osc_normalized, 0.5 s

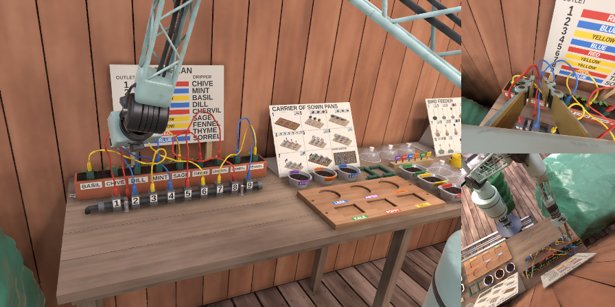R 543 -873 212, 13 -85 -51, -99 -16 1, 20. Base. Camera 593 164 602, -35 -85 -38, -93 36 6

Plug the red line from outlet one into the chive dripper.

[0.027, -0.149, -0.088, -0.012, -0.006, 0.010, 0.77, 0.000, 0.000, 0.000]
